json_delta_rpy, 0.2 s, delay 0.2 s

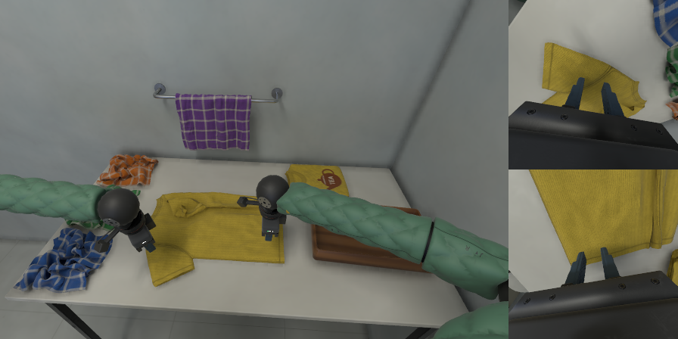R 646 -314 73, 13 0 -99, 99 0 13, 28. L 577 46 83, 20 -1 -98, 75 65 14, 33. Base. Camera 147 -282 745, 77 3 -64, 5 -100 2

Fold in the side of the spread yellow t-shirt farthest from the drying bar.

{"right": {"position": {"x": -9.3, "y": -9.1, "z": -5.1}, "rotation": {"roll": -0.1, "pitch": 1.5, "yaw": 0.0}}, "left": {"position": {"x": -13.6, "y": -6.6, "z": -5.4}, "rotation": {"roll": 0.5, "pitch": 2.4, "yaw": -7.3}}}
